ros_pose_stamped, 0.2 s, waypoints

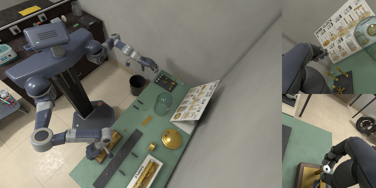R 507 -275 93, 1 -1 -100, -36 -93 1, 13, tips 16 30 125, 24 58 125, 6 60 125, -10 43 56, -22 42 51. L 439 418 257, 35 20 -91, -89 -21 -39, 96, tips 15 12 123, 21 -106 124, 4 -106 125, -13 -107 122, -28 -104 102. Base. Camera 780 -259 1108, -27 46 -85, 80 59 7
right_pose: {position: {x: 0.5075, y: -0.2754, z: 0.0934}, orientation: {x: 0.983, y: -0.185, z: 0.004, w: 0.003}}
right_gripper: {position: 0.0133}
right_thumb: {thumb_x: 0.0161, thumb_y: 0.0304, thumb_z: 0.1246}
right_index: {index_x: 0.0240, index_y: 0.0577, index_z: 0.1254}
right_middle: {middle_x: 0.0059, middle_y: 0.0597, middle_z: 0.1247}
right_ring: {ring_x: -0.0102, ring_y: 0.0430, ring_z: 0.0556}
right_little: {little_x: -0.0219, little_y: 0.0416, little_z: 0.0511}
left_pose: {position: {x: 0.4392, y: 0.4185, z: 0.2569}, orientation: {x: -0.775, y: 0.597, z: -0.080, w: 0.192}}
left_gripper: {position: 0.0960}
left_thumb: {thumb_x: 0.0150, thumb_y: 0.0120, thumb_z: 0.1231}
left_index: {index_x: 0.0211, index_y: -0.1057, index_z: 0.1242}
left_middle: {middle_x: 0.0040, middle_y: -0.1062, middle_z: 0.1253}
left_ring: {ring_x: -0.0125, ring_y: -0.1069, ring_z: 0.1215}
left_little: {little_x: -0.0281, little_y: -0.1044, little_z: 0.1022}
base: {forward: 0.0000, left: 0.0000, turn_left: 0.000}

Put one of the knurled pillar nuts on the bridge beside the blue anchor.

right_pose: {position: {x: 0.5055, y: -0.2747, z: 0.0937}, orientation: {x: 0.983, y: -0.184, z: 0.001, w: 0.001}}
right_gripper: {position: 0.0179}
right_thumb: {thumb_x: 0.0149, thumb_y: 0.0291, thumb_z: 0.1237}
right_index: {index_x: 0.0226, index_y: 0.0624, index_z: 0.1240}
right_middle: {middle_x: 0.0069, middle_y: 0.0656, middle_z: 0.1242}
right_ring: {ring_x: -0.0102, ring_y: 0.0420, ring_z: 0.0571}
right_little: {little_x: -0.0219, little_y: 0.0406, little_z: 0.0536}
left_pose: {position: {x: 0.4384, y: 0.4182, z: 0.2575}, orientation: {x: -0.775, y: 0.596, z: -0.080, w: 0.192}}
base: {forward: -0.0001, left: 0.0002, turn_left: 0.000}
